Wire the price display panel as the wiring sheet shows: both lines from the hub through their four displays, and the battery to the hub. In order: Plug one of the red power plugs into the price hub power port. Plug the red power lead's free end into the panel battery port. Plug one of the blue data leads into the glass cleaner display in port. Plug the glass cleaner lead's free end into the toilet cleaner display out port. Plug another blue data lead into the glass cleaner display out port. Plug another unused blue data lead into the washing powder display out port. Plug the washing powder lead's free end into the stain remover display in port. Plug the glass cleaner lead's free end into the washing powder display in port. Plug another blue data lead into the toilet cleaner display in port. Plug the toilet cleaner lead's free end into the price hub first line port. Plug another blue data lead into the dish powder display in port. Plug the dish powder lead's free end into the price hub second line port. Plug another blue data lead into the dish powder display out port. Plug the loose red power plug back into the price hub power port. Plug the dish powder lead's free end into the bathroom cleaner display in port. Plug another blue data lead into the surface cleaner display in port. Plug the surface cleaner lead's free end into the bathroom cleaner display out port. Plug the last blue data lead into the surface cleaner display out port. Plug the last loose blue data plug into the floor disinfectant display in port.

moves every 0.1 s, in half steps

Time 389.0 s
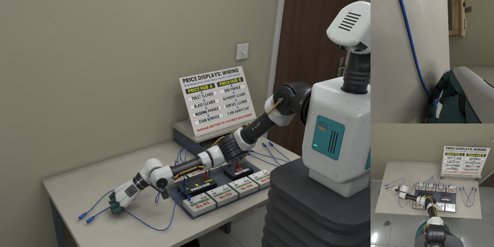C525 R435723532443576531453500412002t517534606i519558607m506543574r490540565l479539559e549662549

R504492498m500500497r500500497l501500497
R504484498t501511495i502490495m500500497r500500497
R503470500t501509496i501491496m500500497r500500497l500500498
R501458498t500506497i500495498m500500497r500500497l500500498
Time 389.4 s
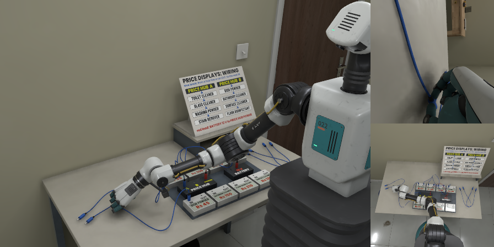C525 R436721532443577531453500412001t518535606i519558607m506544569r490540561l479539555e549662550

R503446500t500505498m500500497l500500498
R501442498i501496498m500500497r500501497l500501498
R501460498m500500497l500501498
Rm500500497
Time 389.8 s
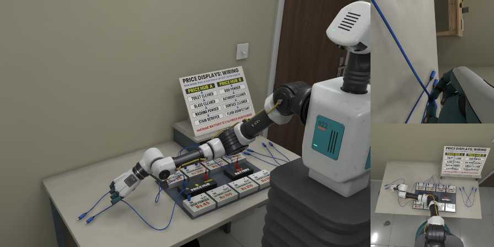C525 R436712532443576531453501412001t518534606i519558607m507544566r490540558l479540553e549658556

Rm500501498r500501499l500501499
hold
hold
R509490492492504497500r499501499l500501499
R518486484488508493500
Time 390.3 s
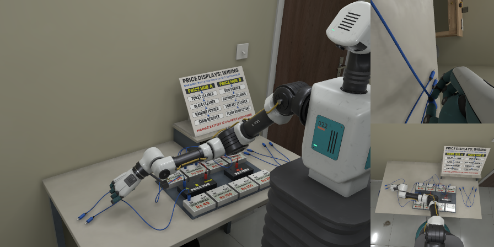C525 R436711532444577531452500412002t518535606i519558607m507545563r490541557l478541551e550658556

R528480474480512490500
R534478466476516486500
R536474464474518485500
R538474464474518485500
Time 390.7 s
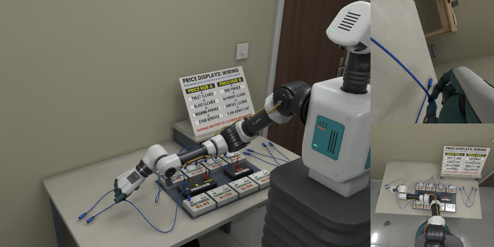C525 R443707525455586522442491419002t518535606i519558607m507545563r490542556l478542551e552657560

R541476464474518485500
R543476462474520485500
R543474462474520485500
R543474462475518483500r500501499
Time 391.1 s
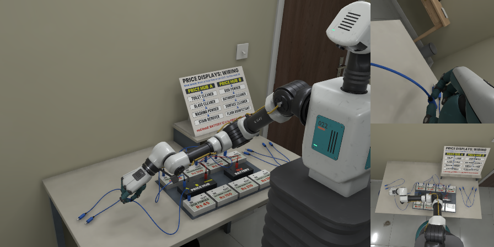C525 R450704519465593512432484429002t517535606i519558607m507545563r490542556l478542551e555654565

R544474461475518483500i501495498
R547474460475520483500
R548474462474520482500
R548472462475520483500
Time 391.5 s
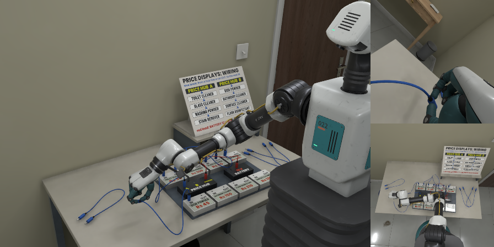C525 R461698509479598497419481444002t517535606i519558608m507545563r490543556l478542551e558652569

R548474462476520481500
R550474463476520481500
R547474466478518483500t501506497i500495497
R543476468480516484500t501507496i500493496
